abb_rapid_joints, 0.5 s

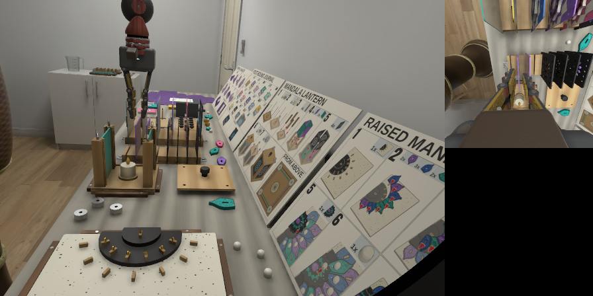R joints -32 21 39 96 0 25 -78, 457 271 151, 0 0 -100, 94 35 0, 16. Torso joints 413. Base. Camera 868 -489 359, -18 92 -34, 97 22 9
MoveAbsJ [-32.3,20.6,39.4,95.6,-0.1,24.5,-78.1], vmax, fine, tool0;
g_MoveTo 16.0;
Set_torso [412.7];
Set_base [0.0,0.0,0.0];

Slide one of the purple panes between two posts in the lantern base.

MoveAbsJ [-32.4,23.5,40.6,94.0,0.0,21.9,-78.0], vmax, fine, tool0;
Set_base [0.1,-0.1,0.0];
